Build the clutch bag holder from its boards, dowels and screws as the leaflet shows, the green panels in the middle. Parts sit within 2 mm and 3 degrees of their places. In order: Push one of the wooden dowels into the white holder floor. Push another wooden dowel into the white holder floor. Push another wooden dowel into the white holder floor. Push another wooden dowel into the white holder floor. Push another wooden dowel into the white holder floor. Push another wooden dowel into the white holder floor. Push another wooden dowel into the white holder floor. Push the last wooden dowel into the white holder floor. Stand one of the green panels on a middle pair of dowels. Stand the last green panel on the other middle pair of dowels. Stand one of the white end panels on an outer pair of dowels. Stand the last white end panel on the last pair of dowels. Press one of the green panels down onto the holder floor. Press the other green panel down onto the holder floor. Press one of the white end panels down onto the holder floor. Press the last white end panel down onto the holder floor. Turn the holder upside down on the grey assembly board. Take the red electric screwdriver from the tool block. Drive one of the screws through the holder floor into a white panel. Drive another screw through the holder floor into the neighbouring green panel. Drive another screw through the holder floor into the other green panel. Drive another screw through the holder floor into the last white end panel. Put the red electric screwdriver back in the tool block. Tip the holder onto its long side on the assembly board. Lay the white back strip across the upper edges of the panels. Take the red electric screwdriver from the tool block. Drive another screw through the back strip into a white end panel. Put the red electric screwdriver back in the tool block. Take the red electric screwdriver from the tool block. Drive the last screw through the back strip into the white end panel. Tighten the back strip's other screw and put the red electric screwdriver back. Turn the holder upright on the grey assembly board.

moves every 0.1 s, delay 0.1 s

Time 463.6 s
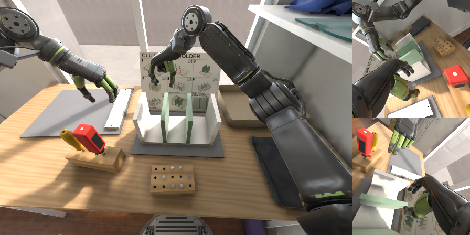C548 R491570360500600500405500533046t515517624i524577625m506577625r491541566l479539560e567557313 L441570336500600500400500491046t515484625i524422626m506423625r490460566l479461559e382549278 E500547

R501498498 Le504517508
Re499501499 Le505518508
Le507518509
Le507518508
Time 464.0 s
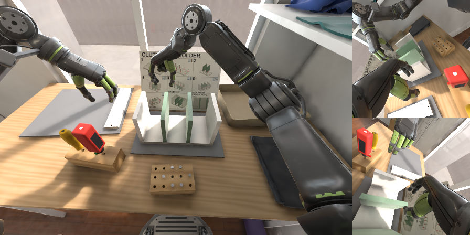C548 R491570360500600500405500533046t515517624i524577625m506577625r491541566l479539560e566558313 L441570336500600500400500491046t515484625i524422626m506423625r490460566l479461559e384558282 E500547

Le509519510
Le509517509
hold
hold
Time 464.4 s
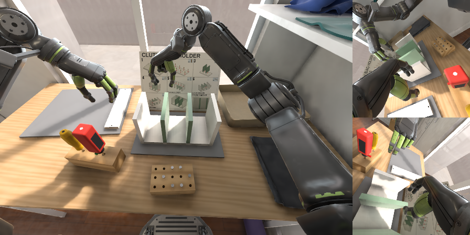C548 R491570360500600500405500533046t515517624i524577625m506577625r491541566l479539560e566558313 L441570336500600500400500491046t515484625i524422626m506423625r490460566l479461559e387564284 E500547

hold
hold
Lt500504500i499496501m500498500r500500502
Lt500513501i499486501m499490501r500503513l501503507
Lt500522500i498479500m499480501r498486542l500499529
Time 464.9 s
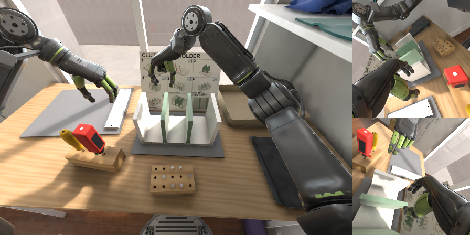C548 R491570360500600500405500533046t515517624i524577625m506577625r491541566l479539560e566558313 L441570336500600500400500492051t515486625i524419626m506421625r490460567l479461559e387564284 E500547

Lt500523498i498481498m498476500r496452553l496473546
Li498487498m498482499r498437537l493443537
Li499493498r500450511l494443513
Lr501477499
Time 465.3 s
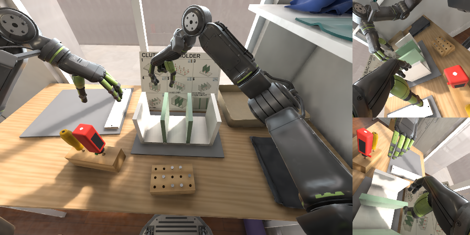C548 R491570360500600500405500533046t515517624i524577625m506577625r491541566l479539560e566558313 L441570336500600500400500491096t515511623i521395624m504394626r487402623l473411609e387564284 E500547

Lr500491498l499484493
hold
hold
Rt509505501i500508500m500503501 Lr500499500
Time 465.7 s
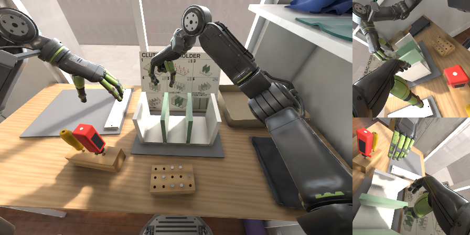C548 R491570360500600500405500533046t515517624i524577625m506577625r491541566l479539560e566558313 L441570336500600500400500492096t515512623i521394624m504394625r488394621l472396602e387564284 E500547

Rt537523495i501524498m500520503r499499512l501499503
Rt551545480i502547487m500545498r497515542l498504523
Rt540561463i502549479m499560484r492563551l490534543
Rt505564455i501533481m498546480r493597521l484572530
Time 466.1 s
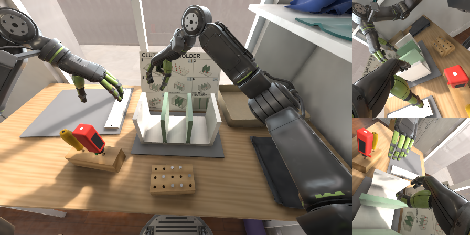C548 R491570360500600500405500533049t569560606i526624614m506624623r487559612l478545587e566558313 L441570336500600500400500491096t515512623i521394624m504394625r488393621l472396602e387564284 E500547

Rt488544467i500515488r495584487l485575501
Rt486521484i500507493m499510491l489545484
Rt494506495i500506493m500508492
Rt496502500i500505495r500504496l498506493
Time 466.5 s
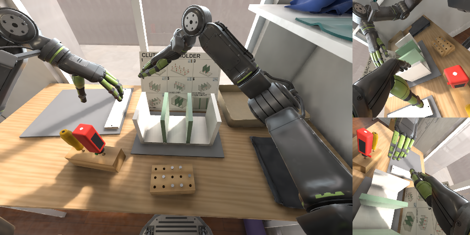C548 R491570360500600500405500533027t559602574i526640601m504649607r482642600l462618590e566558313 L441570336500600500400500491096t515512623i521394624m504394625r488393621l472396602e387564284 E500547

hold
hold
Rt499500501
hold
hold
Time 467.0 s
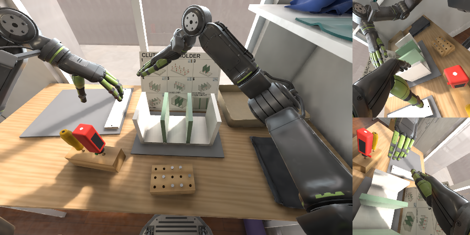C548 R491570360500600500405500533030t556603575i526644597m505653602r482645598l460623585e566558313 L441570336500600500400500491096t515512623i521394624m504394625r488393621l472396602e387564284 E500547

Rt500501499
hold
hold
Rt501500500
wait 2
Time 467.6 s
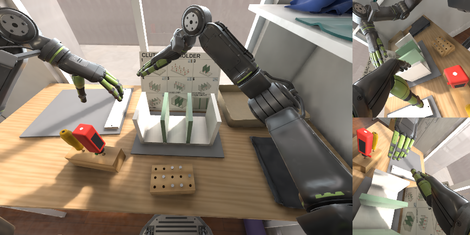C548 R491570360500600500405500533030t557603574i526644597m505653602r482645598l460623585e566558313 L441570336500600500400500491096t515512623i521394624m504394625r488393621l472396602e387564284 E500547

Rt499500500
hold
Rt498501500
R501499499500500501500 L501499499499499499500t500492501i500508501m500506499r500506500l500504502
R502498500498502503500 L502498501496495498500i500509501m500512500r500512500l500509505
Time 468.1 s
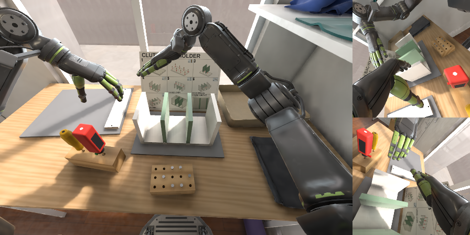C548 R491570360500600500405500533029t556604574i526644597m505653602r482645598l460623585e566558313 L441570336500600500400500491096t515509624i521397625m504396625r488395622l472397603e387564284 E500547

R505498501496505506500t499500500 L503496504492491496500t500493501i500508501
R510501503493507510500 L506492508488487493500t500496500i500504500l500501501
R516504505491509512500 L509488512485483492500t501488501i500507501l500501501
R523507507490510513500t501500500 L512485515484481491500t500498500i500501500
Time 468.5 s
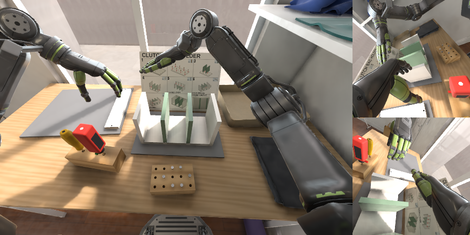C548 R494571361486599491410491543029t555604574i526644597m505653602r482645598l460623585e571563312 L443567339511598483404506472078t515499625i521406625m504406625r488405621l472403606e390564287 E500547

R527508506491510513500 L514484515483481491500
R531509505491510513500 L516484513483481491500
R534510504491510513500 L518484510483481491500
R538510503491510512500t501500500 L519485508483481491500
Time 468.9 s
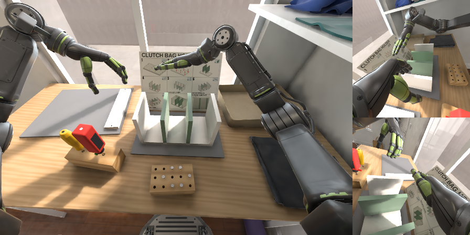C548 R504574363467593482419482556030t556604574i526644597m505653602r482645598l460623585e579571309 L449561344529590467416508447079t515500625i521406625m504406626r488405621l472404607e393562291 E500547

R541508502491510512500e530518483 L521485506483481491500
R544507500491510513500t499500500 L523485504483480490500
R547506497491510512500t497501501 L524486501482480490500
R549504494491510512500t496501501 L524488498482481491500
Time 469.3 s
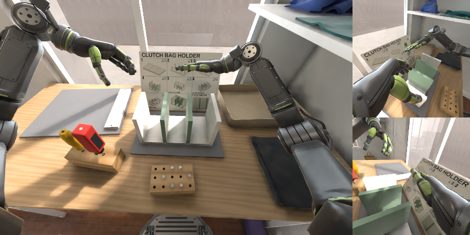C548 R524578364445580476435476572030t557604574i526644597m505653602r482645598l460623585e595582298 L461553346555571456438499421080t515500625i521406625m504406626r488405621l472404607e394563292 E500547

R550502492491509512500t495502500 L525489496483481491500
R551501490492509512500t498501500 L526490493483481491500
R551499488492509512500t501499500 L525492490483481491500e492500492
R550497486492509512500t501499500 L524496488483482491500
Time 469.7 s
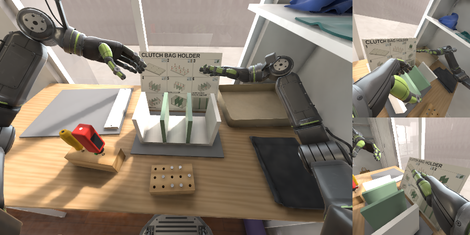C548 R543578361430567477449475582029t553605574i526644597m505653602r482645598l460623585e605587289 L471549345573553457459485410080t515500625i521406625m504406626r488405621l472404607e392564291 E500547

R546496485492509512500t501500500 L522498487483483491500
R534498487493508510500t496502500 L517503490486485493500
R521500491495506508500t499501500 L510506493490488495500
R509500496t501500500 L503505496494494497500
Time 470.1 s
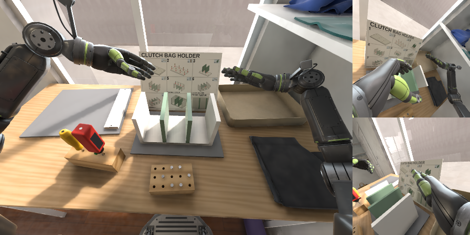C548 R561577356416550481466477591029t554605574i526644597m505653602r482645598l460623585e615591275 L481549341588534468480466408080t515500625i521406625m504406626r488405621l472404607e387565286 E500547

R501500498499500501500
Rt502499500
R499499499t499500500 L499499499500500500500
Rt499500500
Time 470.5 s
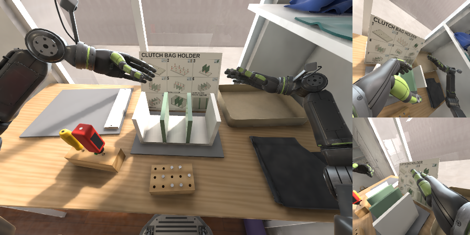C548 R561577355415549481466477591030t556604574i526644597m505653602r482645598l460623585e616591274 L481550340589532469481465408080t515500625i521406625m504406626r488405621l472404607e387565285 E500547

hold
Rt501500500
R498498499 L498499499
hold
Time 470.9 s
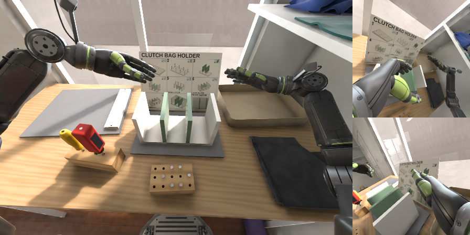C548 R561577355415549481466477591030t556604574i526644597m505653602r482645598l460623585e615591274 L481550340589533469481465408080t515500625i521406625m504406626r488405621l472404607e387566285 E500547

hold
R500499499t501500500
hold
Rt499500500 B500503498
Rt497501500 B499511490
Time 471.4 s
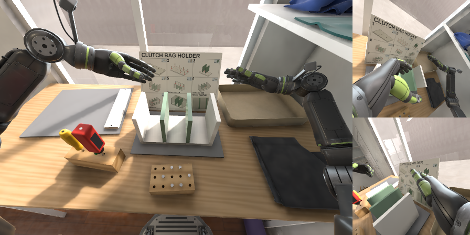C548 R561577355415549480466477591030t557603574i526644597m505653602r482645598l460623585e615591274 L480550340589533469481465408080t515500625i521406625m504406626r488405621l472404607e387566285 E500547

Rt496501500 B497523480
Rt499501500 B496535471
B496546463
B496553456
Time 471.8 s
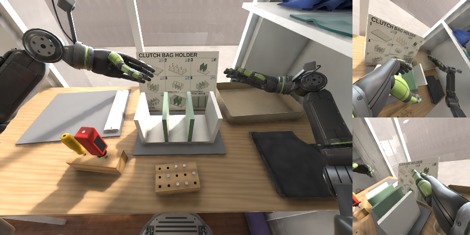C548 R560577355415549481466477591029t555604574i526644597m505653602r482645598l460623585e614591275 L479549340589533469481465408080t515500625i521406625m504406626r488405621l472404607e385566284 E500547

Rt501500500 B496558452
B496560450
B496559450
Rt501499500 B496555453
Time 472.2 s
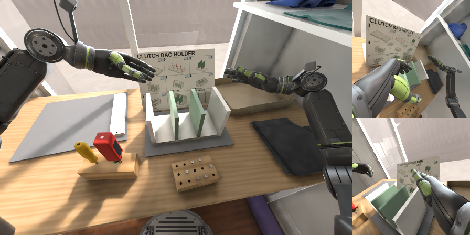C548 R561577355415550481466477591030t556604574i526644597m505653602r482645598l460623585e618591277 L481550341589532469481465408080t515500625i521406625m504406626r488405621l472404607e389566283 E500547

B496550459
Rt499500500 B497542465
Rt499500500 B497532473
B498520483
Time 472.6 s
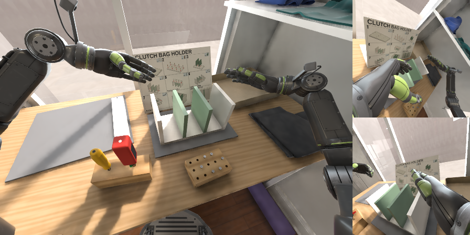C548 R562577355415550481466477591030t556604574i526644597m505653602r482645598l460623585e617591275 L481550341589532469481465408080t515500625i521406625m504406626r488405621l472404607e389566285 E500547

B499508493
hold
hold
hold
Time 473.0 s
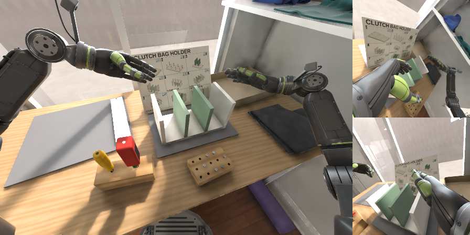C548 R562577355415549481466477591030t555604574i526644597m505653602r482645598l460623585e615591274 L481550340589533469481465408080t515500625i521406625m504406626r488405621l472404607e387565285 E500547

hold
hold
hold
hold
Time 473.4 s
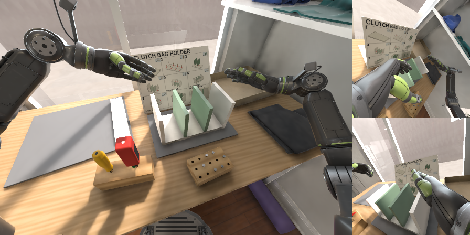C548 R561577355415550481466477591030t555604574i526644597m505653602r482645598l460623585e616591274 L481550340589532469481465408080t515500625i521406625m504406626r488405621l472404607e387565285 E500547

hold
R500500499499502502500 L499502498497497499500
R500501498497503504500 L496505498495494497500
R500503497496504506500 L493512497492491495500
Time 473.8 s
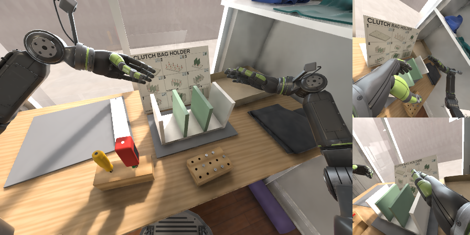C548 R561578355413546481469478592030t555604574i526644597m505653602r482645598l460623585e616592273 L480551340591530472484461409080t515500625i521406625m504406626r488405621l472404607e386566283 E500547

R501505498495506508500 L490518497490489494500
R501508497494507508500 L488522497489487494500
R501508497494507508500 L488524497488487494500
R501508497494506509500 L488526497488488494500
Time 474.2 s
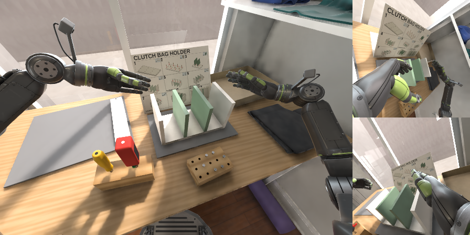C548 R561580355408536486479482596030t555604574i526644597m505653602r482645598l460623585e616595269 L476559340597519483495449414080t515500625i521406625m504406626r488405621l472404607e381568276 E500547

R500508498494506509500 L488527498489488494500
R500509498494506509500 L488528498489487494500
R500509497494506509500 L488528497489487494500
R500510496494507508500 L489528497489488494500
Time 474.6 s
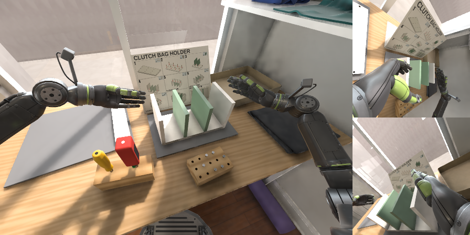C548 R562584354402520493491490599030t555604574i526644597m505653602r482645598l460623585e616601261 L470572341600507502506433426080t515500625i521406625m504406626r488405621l472404607e375569264 E500547

R500509496494507508500 L491529498488488494500
R499510497494506508500 L493530498488487495500
R498510497495506509500 L495530498489487495500
R498510497495506508500 L499528500490489495500
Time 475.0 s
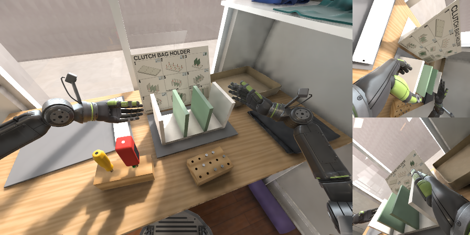C548 R561588354400507502502499600030t555604574i526644597m505653602r482645598l460623585e615605255 L467585341598500521513421441080t515500625i521406625m504406626r488405621l472404607e374570259 E500547

R497511497496505506500 L504527500491491495500
R496521497499503504500 L508531501496494497500e504511505
R496531497501501502500 L510533502501498500500
R497531498502500501500 L508529502
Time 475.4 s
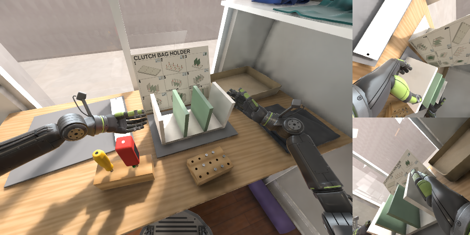C548 R560597353400501507507502600030t555604574i526644597m505653602r482645598l460623585e610611251 L470599343596498530514416447080t515500625i521406625m504406626r488405621l472404607e376575261 E500547

R497523499 L506522501501500501500
R498512498 L503511500
R499503498
hold
